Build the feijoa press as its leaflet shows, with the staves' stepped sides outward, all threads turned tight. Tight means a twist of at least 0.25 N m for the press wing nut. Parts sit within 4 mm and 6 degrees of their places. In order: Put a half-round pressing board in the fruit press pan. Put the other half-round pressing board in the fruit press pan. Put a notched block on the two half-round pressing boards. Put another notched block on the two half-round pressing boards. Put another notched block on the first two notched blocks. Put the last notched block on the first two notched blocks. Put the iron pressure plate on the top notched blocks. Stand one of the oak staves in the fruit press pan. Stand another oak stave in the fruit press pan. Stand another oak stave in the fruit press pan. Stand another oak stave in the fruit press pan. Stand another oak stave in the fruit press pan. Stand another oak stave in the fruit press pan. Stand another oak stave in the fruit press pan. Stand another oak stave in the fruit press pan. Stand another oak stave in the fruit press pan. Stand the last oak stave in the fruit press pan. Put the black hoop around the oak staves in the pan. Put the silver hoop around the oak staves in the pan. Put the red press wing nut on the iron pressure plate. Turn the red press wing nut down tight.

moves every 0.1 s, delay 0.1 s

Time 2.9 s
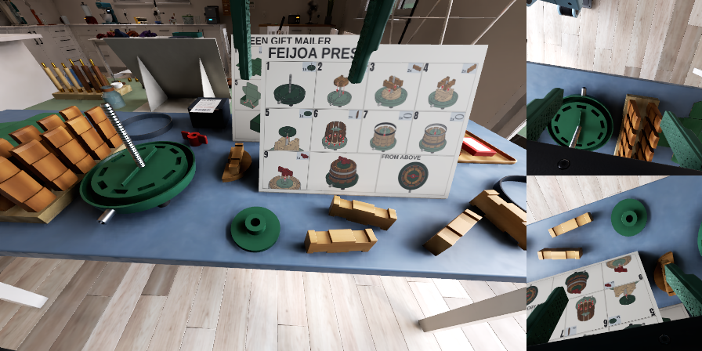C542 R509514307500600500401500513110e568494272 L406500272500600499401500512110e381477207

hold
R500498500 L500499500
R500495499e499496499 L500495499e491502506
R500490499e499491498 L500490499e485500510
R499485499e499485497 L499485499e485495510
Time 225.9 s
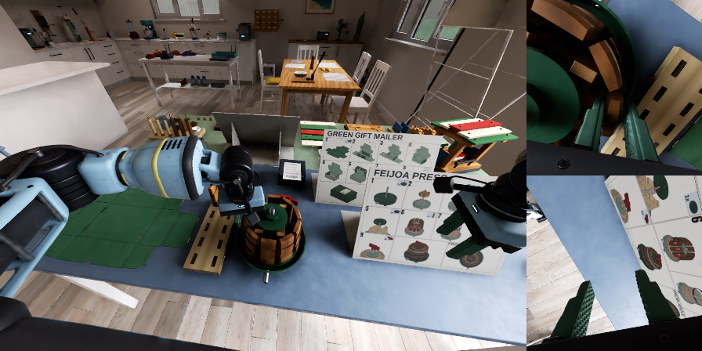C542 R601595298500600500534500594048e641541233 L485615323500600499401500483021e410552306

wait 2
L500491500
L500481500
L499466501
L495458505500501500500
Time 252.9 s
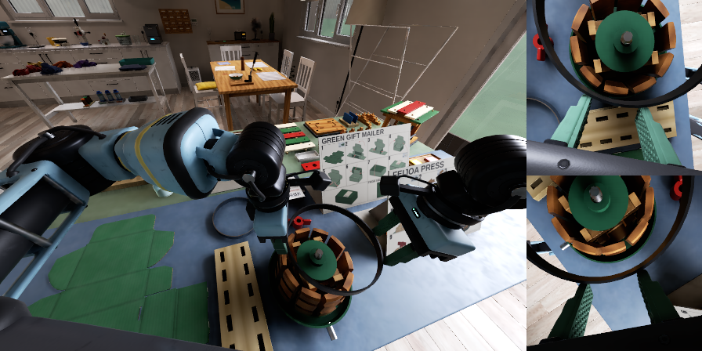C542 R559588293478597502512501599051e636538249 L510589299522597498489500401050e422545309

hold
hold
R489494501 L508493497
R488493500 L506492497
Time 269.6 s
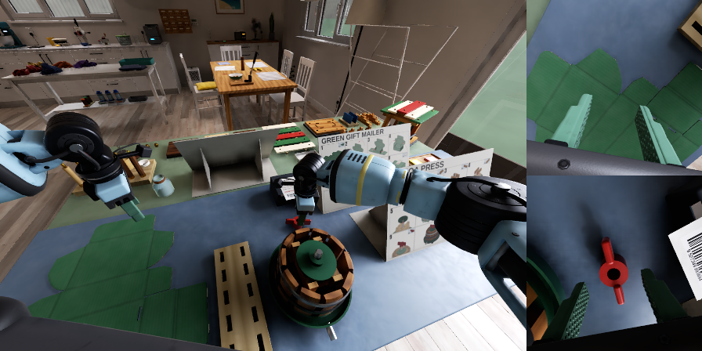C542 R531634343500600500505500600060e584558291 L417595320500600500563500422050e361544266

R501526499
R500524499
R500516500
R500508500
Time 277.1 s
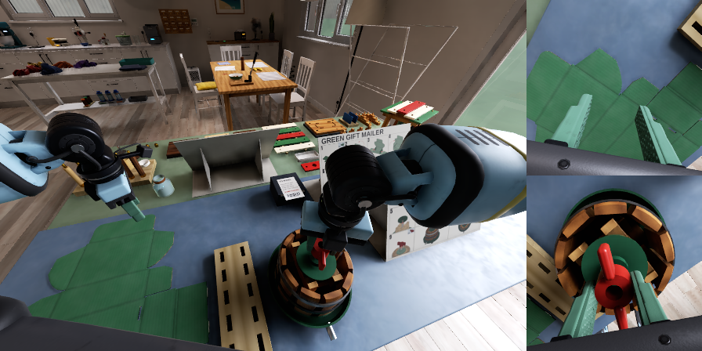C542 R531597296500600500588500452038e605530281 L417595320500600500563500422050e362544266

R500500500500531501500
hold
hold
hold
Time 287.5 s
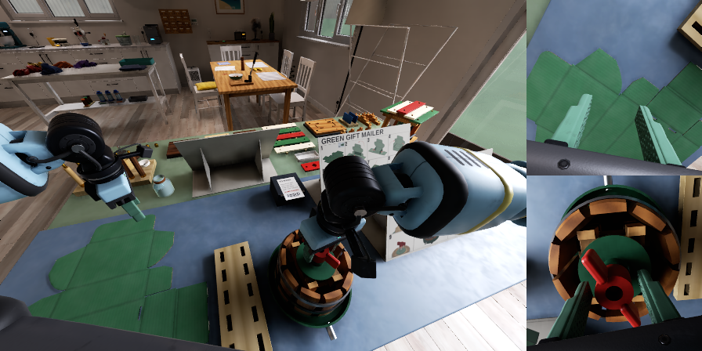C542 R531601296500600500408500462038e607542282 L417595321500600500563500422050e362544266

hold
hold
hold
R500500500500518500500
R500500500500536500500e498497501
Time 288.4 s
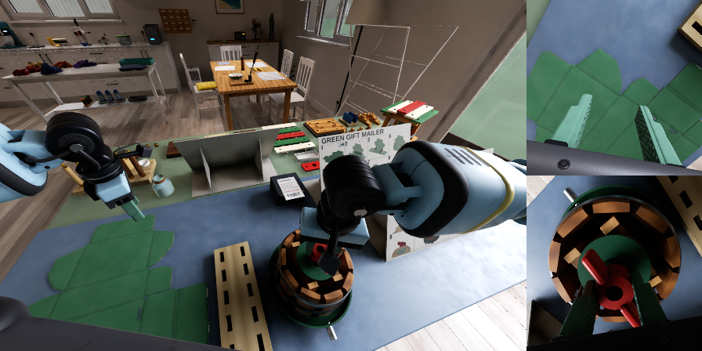C542 R531601296500600499406501534037e606542282 L417595320500600500563500422050e362544266

R500500500501544501500
R500500500501543501500
R500500500501543501500e501498499
R499500500501542501500
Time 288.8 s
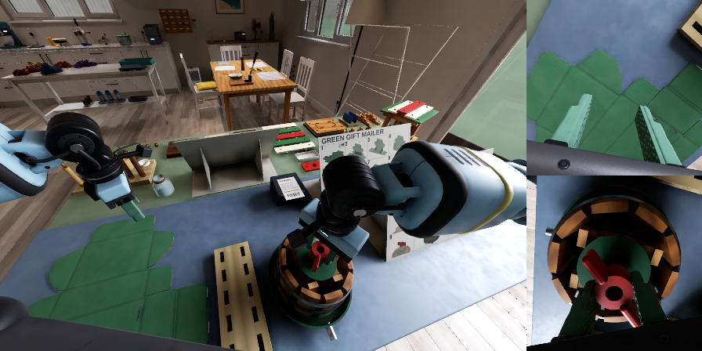C542 R531601296501600499445501584037e606541282 L417595320500600500563500422050e362544266

R499500500501534501500
R500500500501524501500
R500500500501519500500
R500500500501519500500
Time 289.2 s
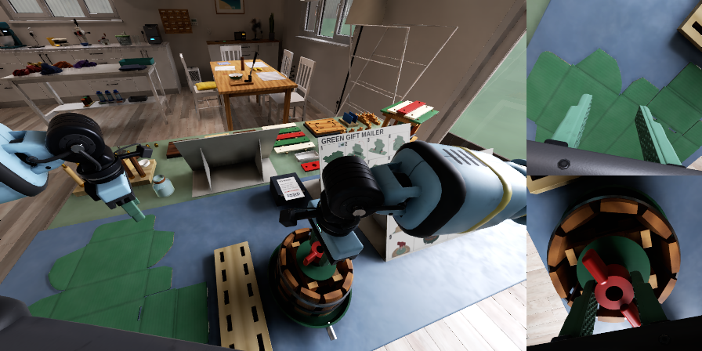C542 R531602296500600499487501599037e606542282 L417595320500600500563500422050e362544266

R500500500501519500500
R500500500501519500500
R500500500501518500500e500497500
R500500500501518500500
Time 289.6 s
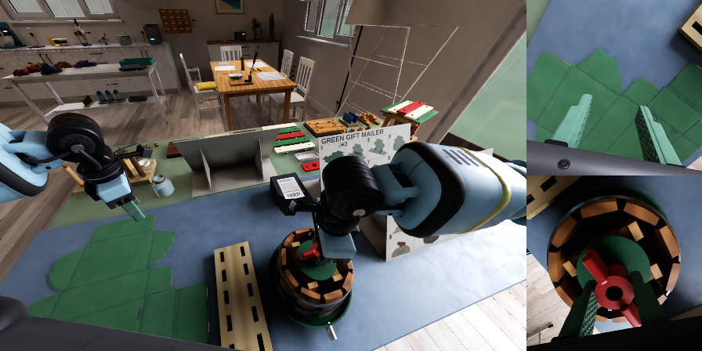C542 R531602296500600499515501599037e606541282 L417595320500600500563500422050e362544266

R500500500501519500500
R500500500501518500500
R500500500501515500500
R500500500501512500500
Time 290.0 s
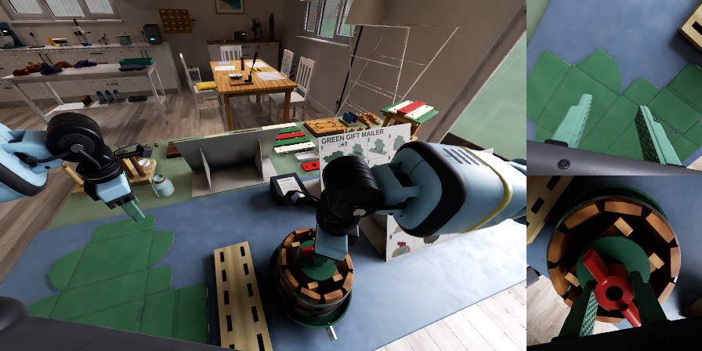C542 R531602296500600499539501592037e606541282 L417595320500600500563500422050e362544266

R500500500501511500500
R500500500501511500500
R500500500501511500500
R500500500501510500500
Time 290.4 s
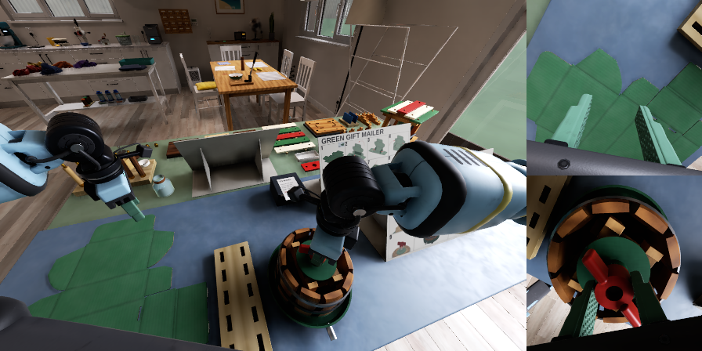C542 R531602296500600499553501585037e606542282 L417595320500600500563500422050e362544266

R500500500501510500500
R500500500501511500500e499496500
R500500500501511500500
R500500500501510500500
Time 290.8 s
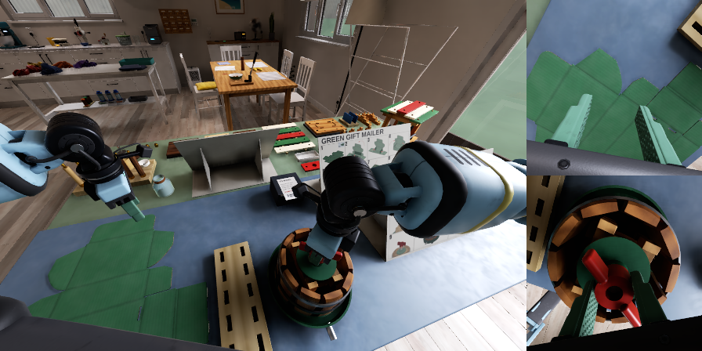C542 R531602296500600499566501575037e607541282 L417595320500600500563500422050e362544266

R500500500501510500500
R500500500501511500500
R500500500500511500500
R500500500500511499500
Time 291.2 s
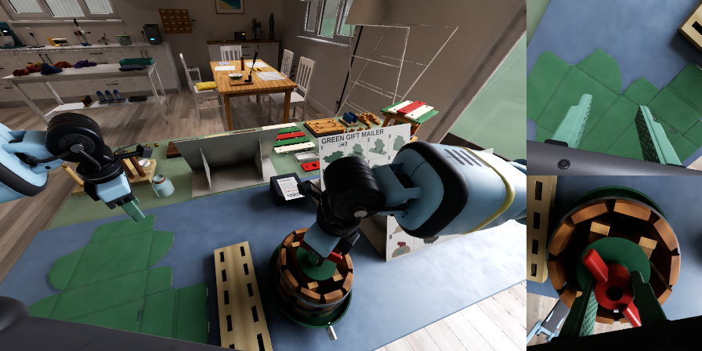C542 R531602296500600500577500564037e607541282 L417595320500600500563500422050e362544266

R500500500500511500500
R500500500500510500500
R500500500500510500500
R500500500500511500500
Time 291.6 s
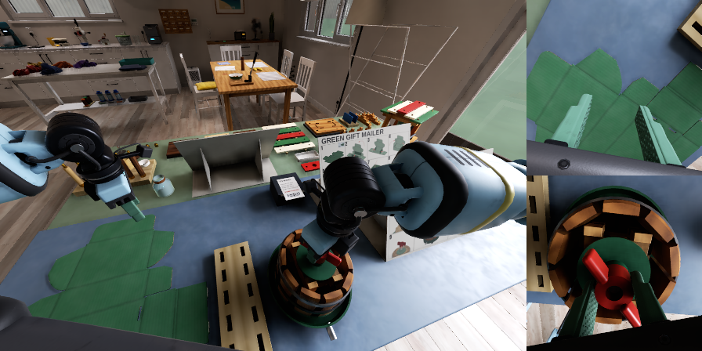C542 R531602296500600500585500553037e607541282 L417595320500600500563500422050e362544266

R500500500500511500500
R500500500500511500500
R500500500500511500500
R500500500500510500500
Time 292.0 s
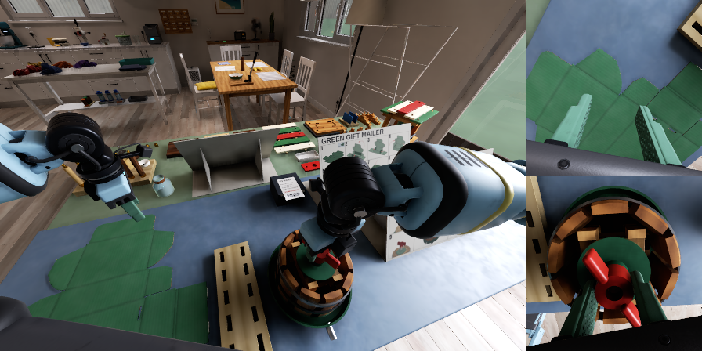C542 R531602296500600500593500536037e607541282 L417595320500600500563500422050e362544266

R500500500500510500500e500496500
R500501500500511500500
R500501500500511500500
R500501500500511500500
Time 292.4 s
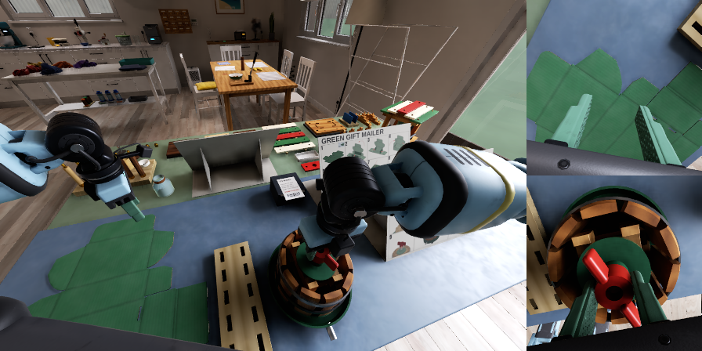C542 R531602296500600500597500523037e607540282 L417595320500600500563500422050e362544266

R500501500500511500500
R500501500500510500500
R500501500500506500500
hold
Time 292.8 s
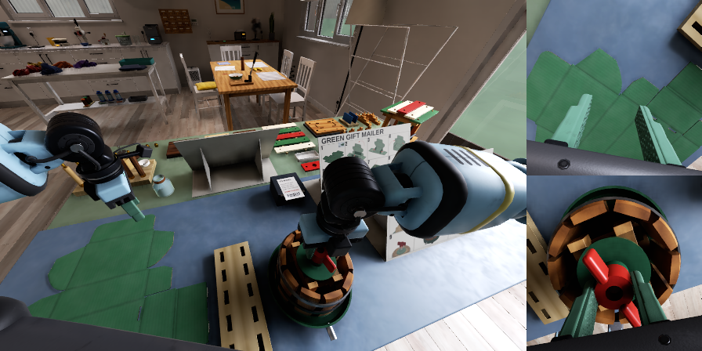C542 R531602296500600500600500510037e606541282 L417595320500600500563500422050e362544266

hold
R500501500500499500517
R500501500500498500500
R500501500500498500500
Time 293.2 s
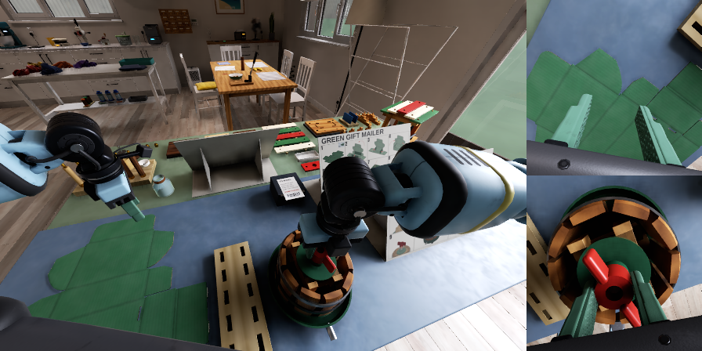C542 R531602296500600500599500511051e606541282 L417595320500600500563500422050e362544266

hold
hold
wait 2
R500490500
R500481500500497500500
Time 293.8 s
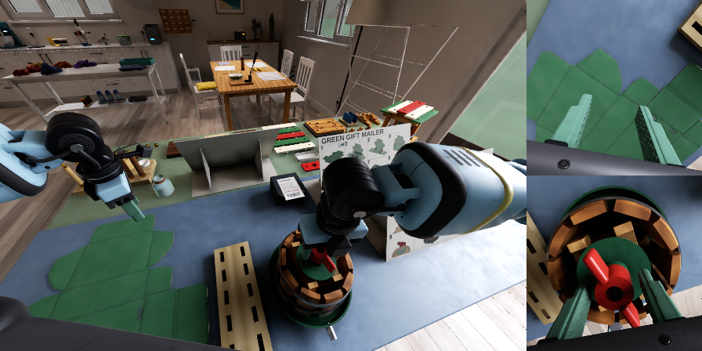C542 R531602296500600499599500512054e606540282 L417595320500600500563500422050e362544266

R500480500500484500500
R500485500500469499500
R500490500500457499500
R500496500500451499500e500498500
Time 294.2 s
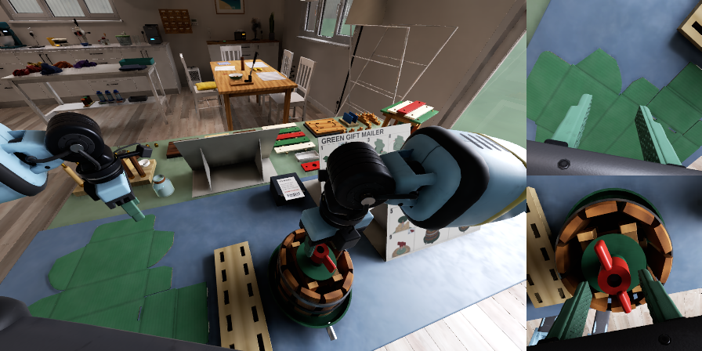C542 R531594296501600500587499550054e606537281 L417595320500600500563500422050e362544266

R500500500500448500500
R500500500500447500500
R500500500499447499500
R500500500500447499500e498502501
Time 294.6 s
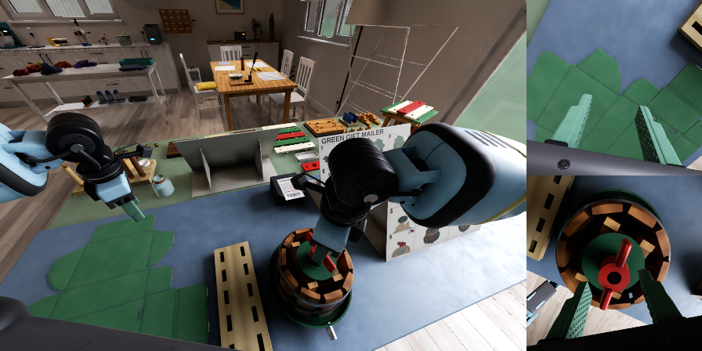C542 R531594296500600500536500593054e606539282 L417595320500600500563500422050e361544266

R500500500500447499500
R500500500500447499500
R500500500499447500500e499502500
R500500500499447500500
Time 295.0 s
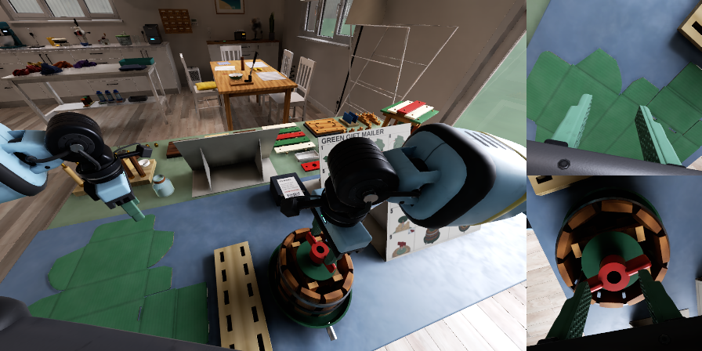C542 R531594296500600500450500587054e606540282 L417595320500600500563500422050e362544266

R500500501500447499500
R500500500500447499500
R500500500500449499500e500500500
R500500500500452500500
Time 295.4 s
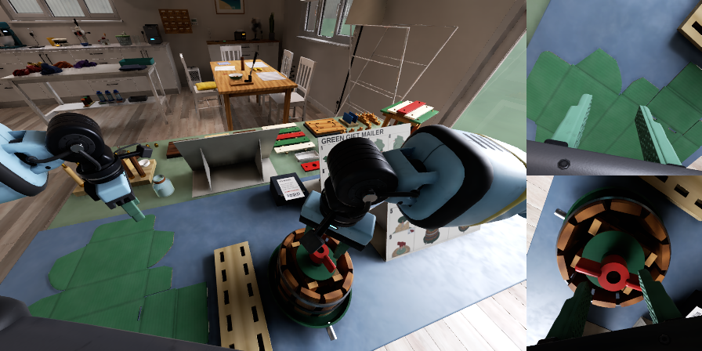C542 R531594296500600501404500527054e606541282 L417595320500600500563500422050e362544266

R500500500500464500500
R500500500500477499500
R500500500500488499500
hold
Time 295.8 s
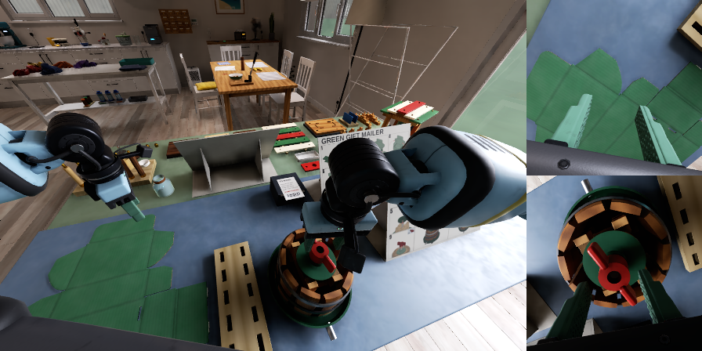C542 R531594296500600501401500489054e606541282 L417595320500600500563500422050e362544266

hold
R500508500499503501500
R500516500499504501500
R500520500
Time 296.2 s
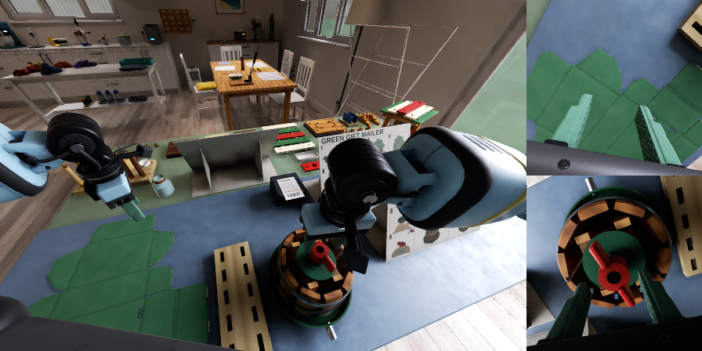C542 R531597296500600500400500491054e607543282 L417595320500600500563500422050e362544266

R500518500
R500511500
hold
hold
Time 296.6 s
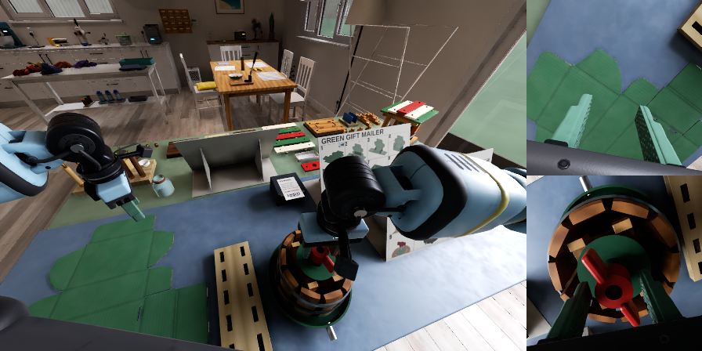C542 R531602296500600500400500491054e607546282 L417595320500600500563500422050e362544266

hold
R500500500500500500470
hold
hold
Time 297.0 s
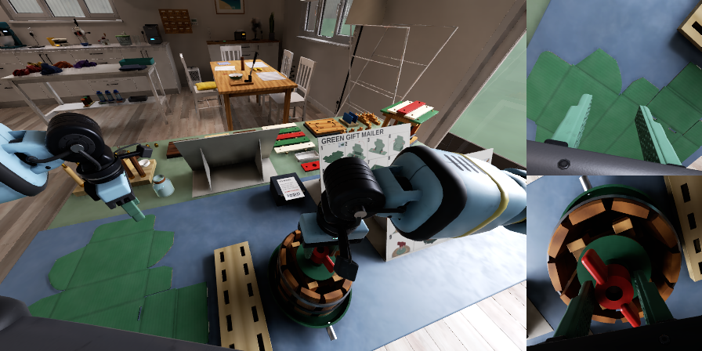C542 R531602296500600500400500491037e607546282 L417595320500600500563500422050e362544266

hold
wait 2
R500500500500508500500
R500500500500516500500
R500500500500519500500e500497500
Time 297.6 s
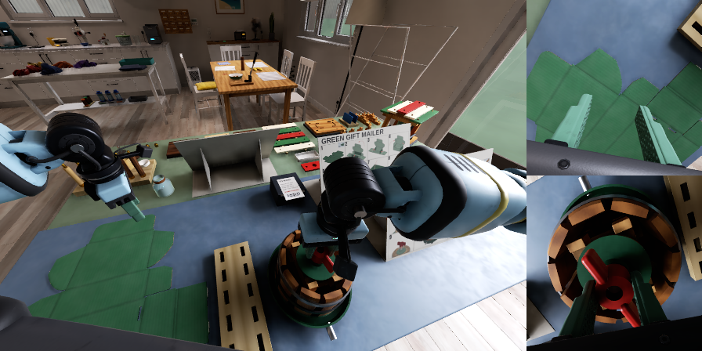C542 R531602296500600500400500503037e607547282 L417595320500600500563500422050e362544266

R500500500500519500500
R500500500500519500500
R500500500500519500500
R500500500500518500500
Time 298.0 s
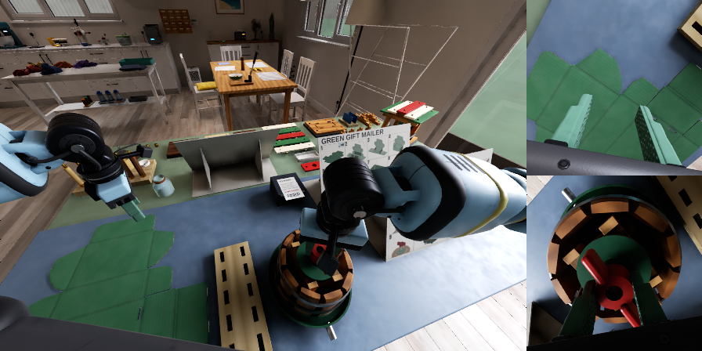C542 R531602296500600500404500527037e607546282 L417595320500600500563500422050e362544266

R500500500500518500500
R500500500500519500500
R500500500500519501500
R500500500500515501500
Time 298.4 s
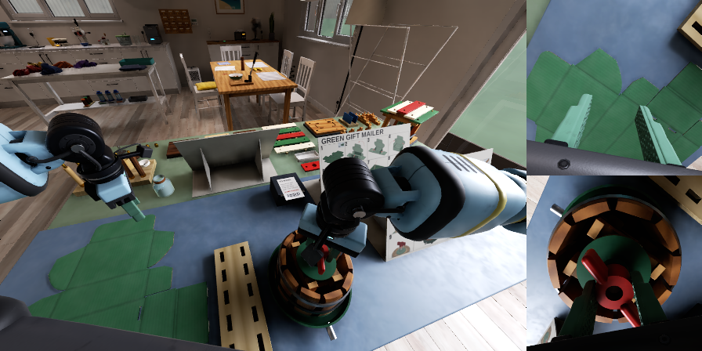C542 R531602296500600500417500555037e607547282 L417595320500600500563500422050e362544266

R500500500500512501500
R500500500500511501500
R500500500500511501500e500497500
R500500500501511501500
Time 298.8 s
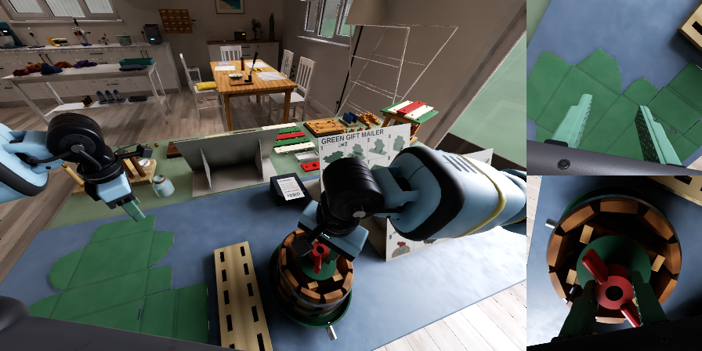C542 R531602296500600500428500569037e607546282 L417595320500600500563500422050e362544266

R500500500501510500500
R500500500501510500500
R500500500501511500500
R500500500501511501500
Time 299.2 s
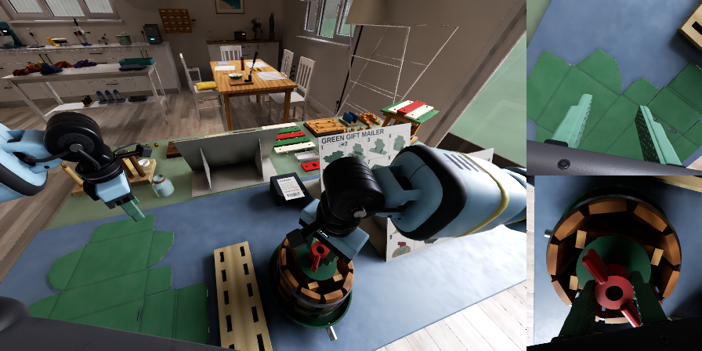C542 R531602296500600500438500578037e607546282 L417595320500600500563500422050e361544266

R500500500501510501500
R500500500501510500500
R500500500501511500500
R500500500501511500500
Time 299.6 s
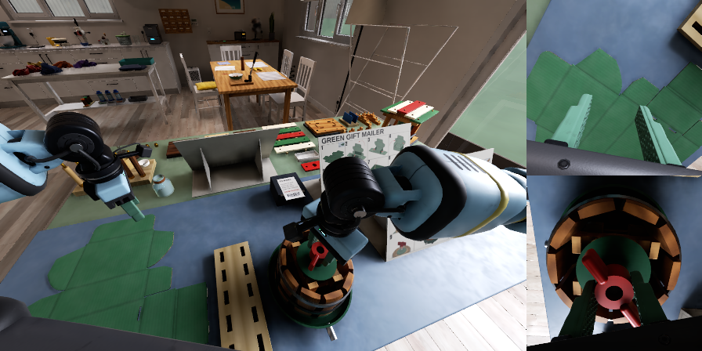C542 R531602296500600500451501587037e607546282 L417595320500600500563500422050e361544266

R500500500501511500500
R500500500501511501500
R500500500501511501500
R500500500501510500500
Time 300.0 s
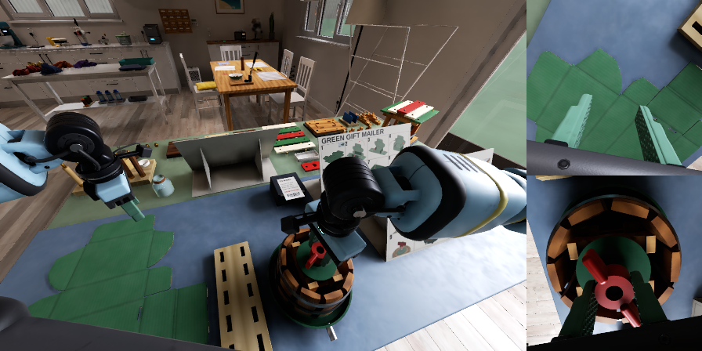C542 R531602296500600499468501595037e607546282 L417595320500600500563500422050e362544266

R500500500501510500500
R500500500501511500500
R500500500501512500500
R500500500501512500500
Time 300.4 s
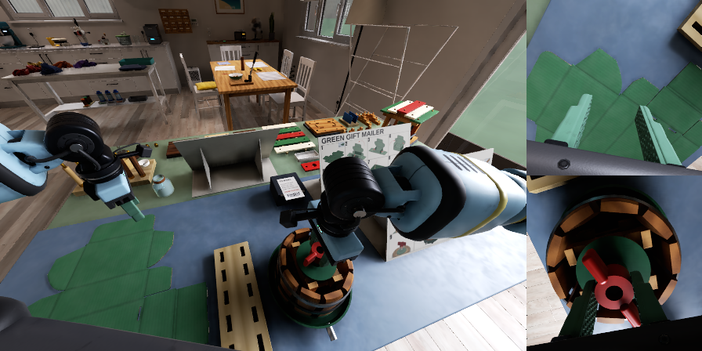C542 R531602296500600499482501598037e607547282 L417595320500600500563500422050e362544266

R500500500501511500500e500497500
R500500500501509500500
R500500500500497500500
hold
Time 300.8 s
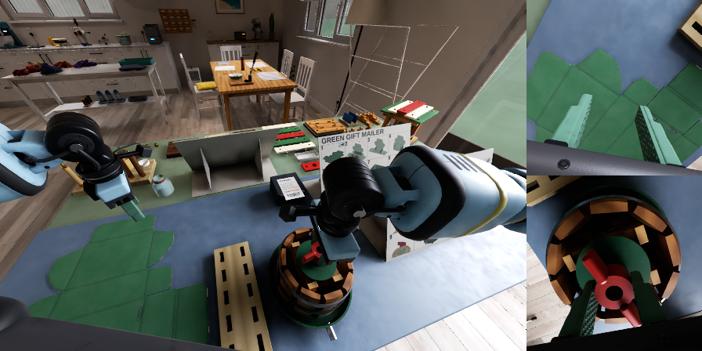C542 R531602296500600499491501600037e607546282 L417595320500600500563500422050e361544266

hold
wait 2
R500500500500502500500
R500500500500504500500
R500500500500507500500
